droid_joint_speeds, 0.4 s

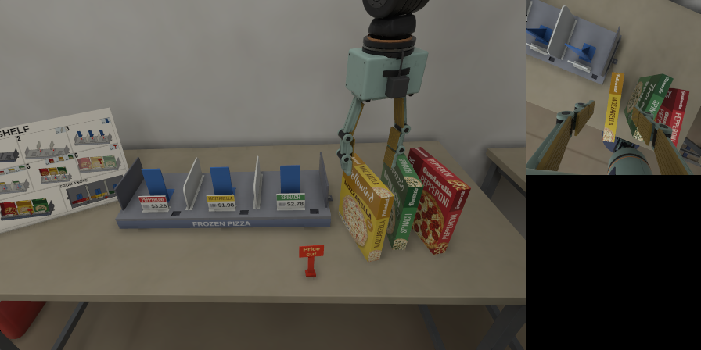R joints 58 18 128 0 34 16, 321 -459 240, 0 0 -100, -96 -28 0, 93. Torso joints 130. Base. Camera 494 153 625, 10 -82 -57, -100 -8 -6

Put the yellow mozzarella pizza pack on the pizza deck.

[-0.02, 0.15, 0.08, -0.05, -0.22, 0.06, 0.68, 0.000, 0.000, 0.000, 0.000]
